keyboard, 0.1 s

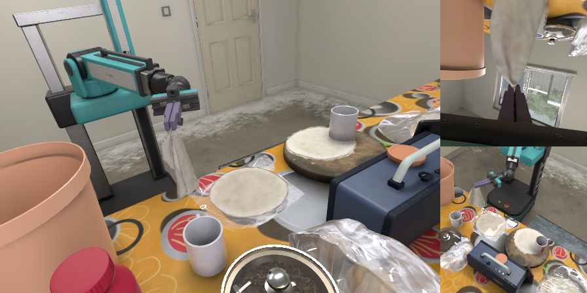R -146 239 546, 6 2 -100, 100 0 6, 2. Camera 1246, -6 50 87, 99 12 0

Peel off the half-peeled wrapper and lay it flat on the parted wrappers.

> x2
